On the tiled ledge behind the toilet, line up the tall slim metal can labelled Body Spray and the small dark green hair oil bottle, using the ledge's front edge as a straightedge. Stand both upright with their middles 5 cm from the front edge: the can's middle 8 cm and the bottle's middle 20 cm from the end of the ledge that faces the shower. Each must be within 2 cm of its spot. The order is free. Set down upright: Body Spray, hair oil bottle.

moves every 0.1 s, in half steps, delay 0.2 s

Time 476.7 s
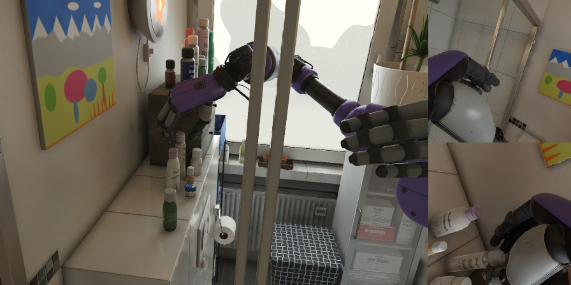C522 R477608545477590537407491465048t526545718i542619719m511619719r483570616l463568604e590561637 L577557411420544541558539571168t526518716i537318718m507317719r478316713l451319680e677600308

hold
R504498507
hold
R504498507
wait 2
Rt500505500i500496500m500497500
Rt500513500i500488500m500489500
Ri500488500m500489500
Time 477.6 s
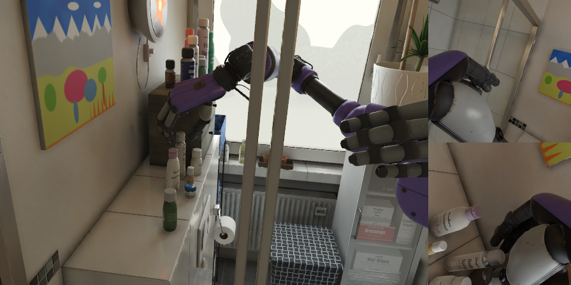C522 R477608545478590537407491465048t526545718i542619719m511619719r483570616l463568604e590561637 L577557411420544541558539571168t526518716i537318718m507317719r478316713l451319680e677600308

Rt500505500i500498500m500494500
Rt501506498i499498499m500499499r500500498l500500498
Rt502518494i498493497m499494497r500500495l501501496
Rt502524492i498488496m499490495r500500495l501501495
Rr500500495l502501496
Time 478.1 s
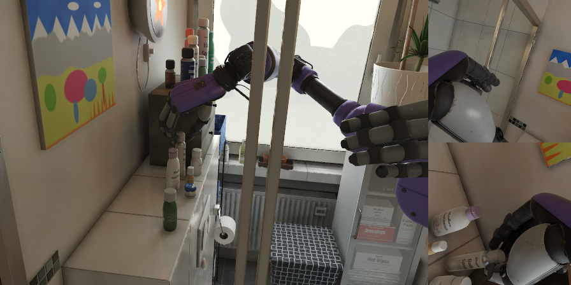C522 R477608545478590537407491465029t527555717i542610719m511611719r483570615l463568603e590561637 L577557411420544541558539571168t526518716i537318718m507317719r478316713l451319680e677600308

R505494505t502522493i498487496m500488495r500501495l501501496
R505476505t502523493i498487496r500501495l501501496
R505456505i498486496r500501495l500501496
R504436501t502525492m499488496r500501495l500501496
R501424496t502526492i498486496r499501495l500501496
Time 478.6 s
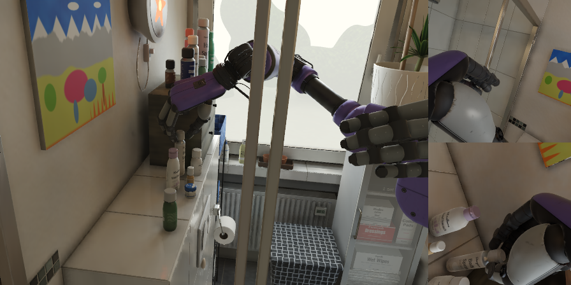C522 R477605545478590538407491466026t527557717i541609719m511609718r483571606l463570596e590561637 L577557411420544541558539571168t526518716i537318718m507317719r478316713l451319680e677600308

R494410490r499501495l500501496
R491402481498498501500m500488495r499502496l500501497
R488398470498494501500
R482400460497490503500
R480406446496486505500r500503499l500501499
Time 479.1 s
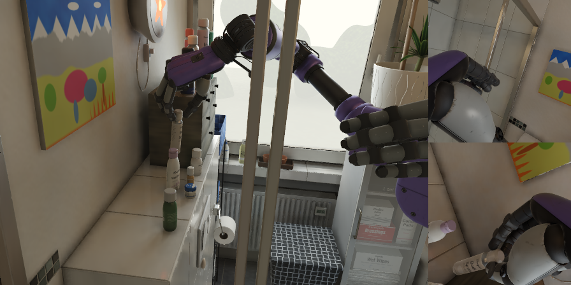C522 R475584542479590538407493465025t526558717i542608719m510609719r482572599l462572590e592546630 L577557411420544541558539571168t526518716i537318718m507317719r478316713l451319680e677600308

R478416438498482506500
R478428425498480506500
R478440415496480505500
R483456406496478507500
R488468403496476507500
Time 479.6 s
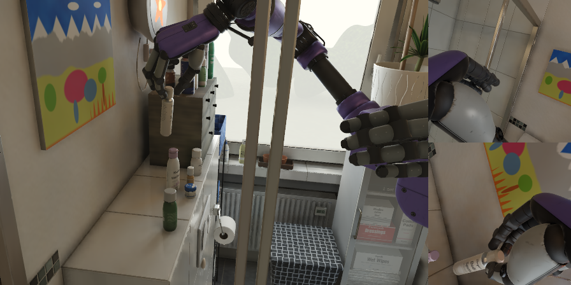C522 R469562524475590535412495452025t526558717i542608719m511609719r483575598l461573589e590529614 L577557411420544541558539571168t526518716i537318718m507317719r478316713l451319680e677600308

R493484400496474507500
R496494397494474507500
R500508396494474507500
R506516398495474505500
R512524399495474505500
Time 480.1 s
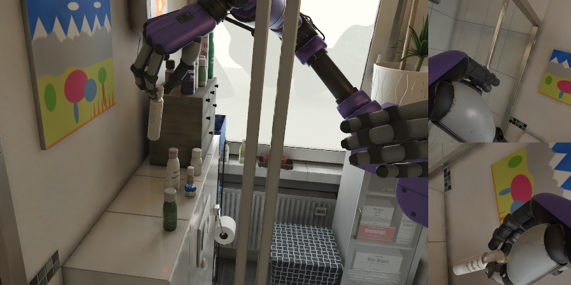C522 R465556496468590529425494434025t526558717i542608719m511609719r483575598l461573589e584521599 L577557411420544541558539571168t526518716i537318718m507317719r478316713l451319680e677600308

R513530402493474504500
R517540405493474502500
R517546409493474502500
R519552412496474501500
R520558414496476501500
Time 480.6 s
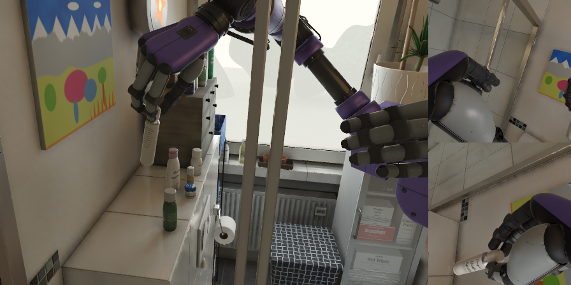C522 R468564468461590520442493419025t526558717i542608719m511609719r483575598l461573589e577520588 L577557411420544541558539571168t526518716i537318718m507317719r478316713l451319680e677600308

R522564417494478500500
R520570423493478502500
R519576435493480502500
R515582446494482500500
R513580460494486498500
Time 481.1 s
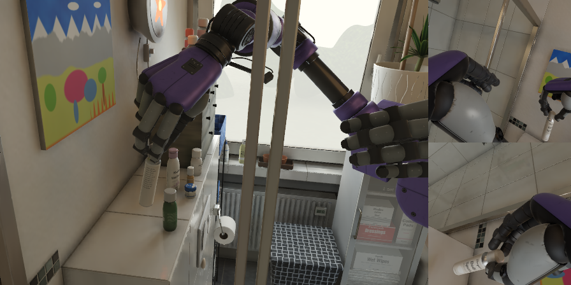C522 R472581444458590512459493409025t526558717i542608719m511609719r483575598l461573589e569523580 L577557411420544541558539571168t526518716i537318718m507317719r478316713l451319680e677600308

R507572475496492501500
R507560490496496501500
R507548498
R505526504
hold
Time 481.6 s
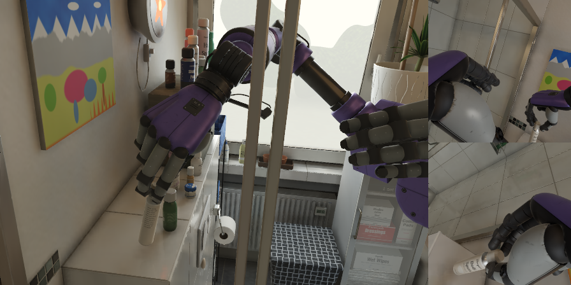C522 R474601435457590508466492406025t526558717i542608719m511609719r483575598l461573589e564527576 L577557411420544541558539571168t526518716i537318718m507317719r478316713l451319680e677600308

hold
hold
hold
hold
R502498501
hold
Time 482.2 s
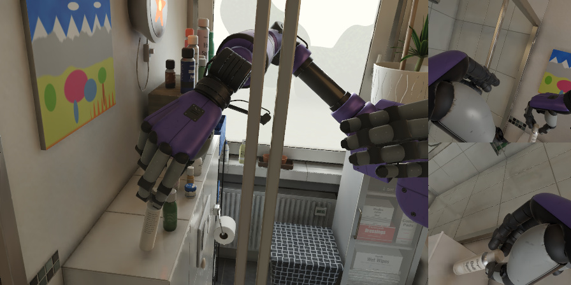C522 R474603435457590507466491406025t526558717i542608719m511609719r483575598l461573589e563529577 L577557411420544541558539571168t526518716i537318718m507317719r478316713l451319680e677600308

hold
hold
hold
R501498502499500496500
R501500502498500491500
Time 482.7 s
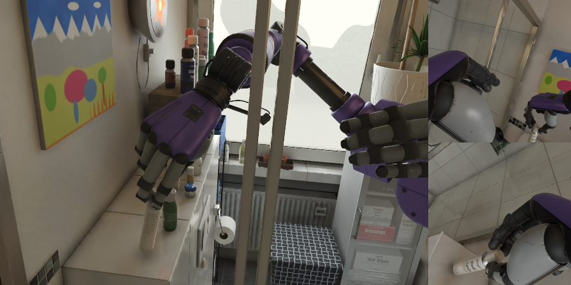C522 R473603434457590507466491406025t526558717i542608719m511609719r483575598l461573589e563529576 L577557411420544541558539571168t526518716i537318718m507317719r478316713l451319680e677600308

R499502504497500489500
R496502505497500489500
R496502505498500487500
R497502503498500487500t502525492i497486496
R499504502498500487500
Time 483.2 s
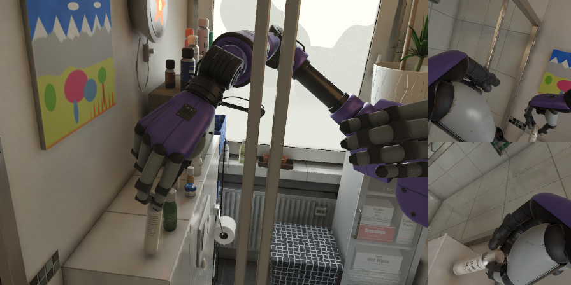C522 R473604435465594506466493406025t526558717i542608719m511609719r483575598l461573589e561531576 L577557411420544541558539571168t526518716i537318718m507317719r478316713l451319680e677600308

R499504502497502489500
R499502504496502491500
R501504504
R503506503499500498500
R506508502
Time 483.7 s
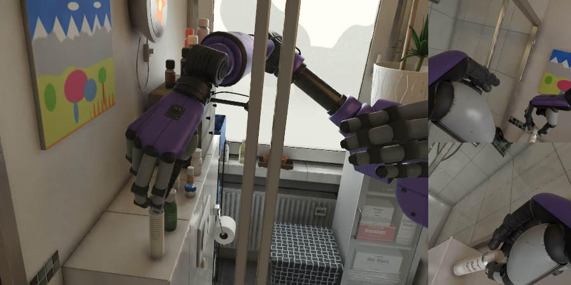C522 R473606435476597504465495406025t526558717i542608719m511609719r483575598l461573589e557535575 L577557411420544541558539571168t526518716i537318718m507317719r478316713l451319680e677600308

hold
hold
R501504502
hold
Rt502519494i498489496m500490496
Rt501506498i499496499m500497499
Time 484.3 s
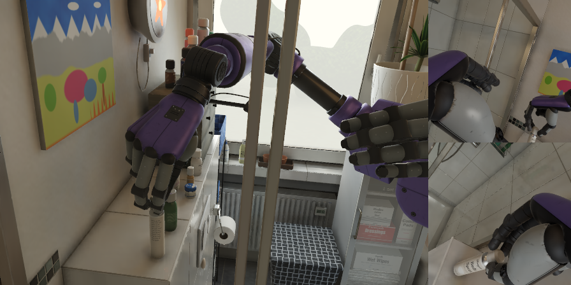C522 R473607435477597503465495406025t526558717i542608719m511609718r483575598l461573589e557536575 L577557411420544541558539571168t526518716i537318718m507317719r478316713l451319680e677600308

R503502503t500499500i500501500m500501500
Rt500498500i500503500m500502500
R503500503t500498500i500504500m500504500
R501498502t500497500i500504500m500504500
R501492502t501486500i500512500m500513500r500496505l501496504
R503478503t501480501i500518501m500518501r500494507l502495507
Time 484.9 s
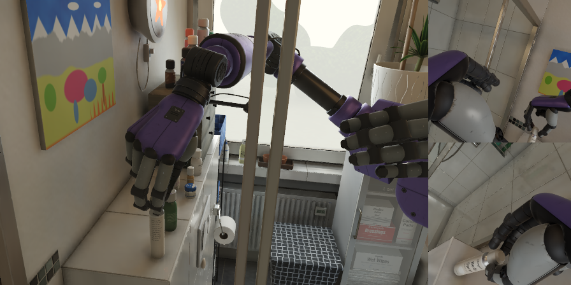C522 R473607435477597504465495406031t525554717i542611719m511613719r483575598l461573589e557536575 L577557411420544541558539571168t526518716i537318718m507317719r478316713l451319680e677600308

R506464502m500513501r500497511l501499507
R515450500i499508500r500499507l501499505
R527446499r500500504
R551450504501500504500r500500504l500500503
R576460509503500511500r500500504l501500503
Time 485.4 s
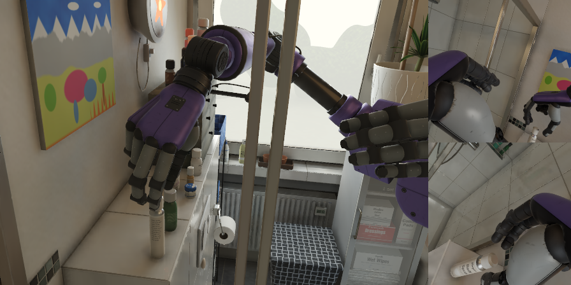C522 R474600434477597503465495406069t526534718i542629719m511630720r483570609l462569598e558535575 L577557411420544541558539571168t526518716i537318718m507317719r478316713l451319680e677600308

R596472521505500518500r500500504l501500503
R604476528506500524500r500500503l501500503
R600482528506500523500l500500503
R588486525507500519500
R571490520507500512500m500501500
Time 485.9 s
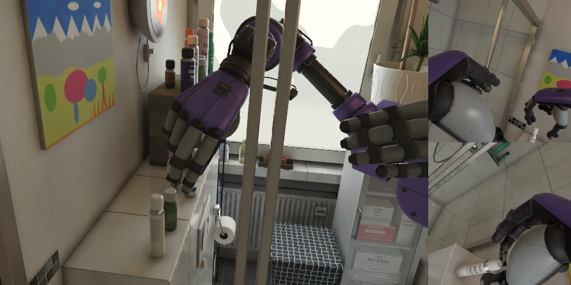C522 R495591438462592504466490407070t526534718i541630719m511630720r483570615l463569602e569526585 L577557411421544542559539571168t526518716i537318718m507317719r478316713l451319680e677600308

R556490514509500507500l501499501
R533494509508500500500
hold
R501500502
hold
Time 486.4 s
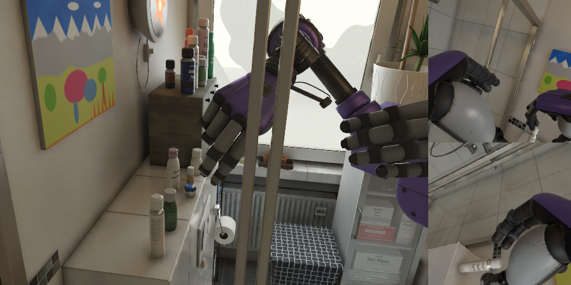C522 R509588442451587506467488406070t526534718i541630719m511630720r483570615l463568604e580520592 L577557411420544541559539571168t526518716i537318718m507317719r478316713l451319680e677600308

hold
hold
R506496502
R504496501
hold
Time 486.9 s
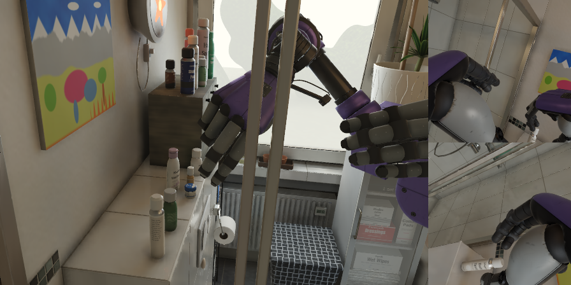C522 R508589442453588507467490406070t526534718i541630719m511630720r483570615l463568604e579520591 L577557411420544541558539571168t526518716i537318718m507317719r478316713l451319680e677600308

hold
hold
hold
hold
hold
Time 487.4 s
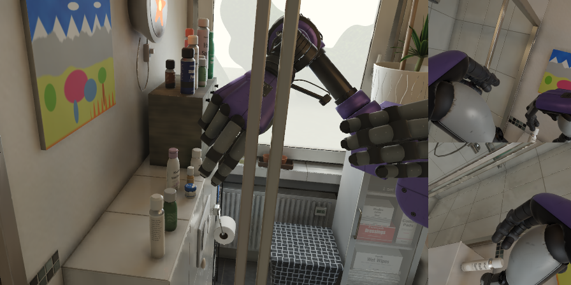C522 R509588442453588507467490406070t526534718i541630719m511630720r483570615l463568604e579520591 L577557411420544541558539571168t526518716i537318718m507317719r478316713l451319680e677600308

hold
hold
hold
hold
hold
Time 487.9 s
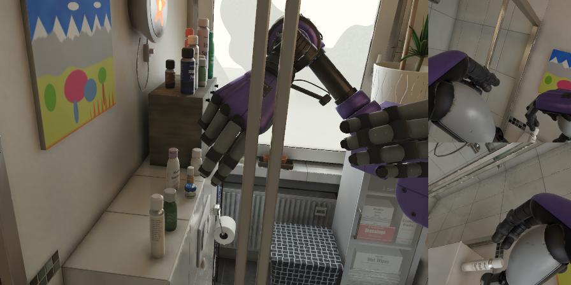C522 R508588442453588507467490406070t526534718i541630719m511630720r483570615l463568604e579520591 L577557411420544541558539571168t526518716i537318718m507317719r478316713l451319680e677600308

done
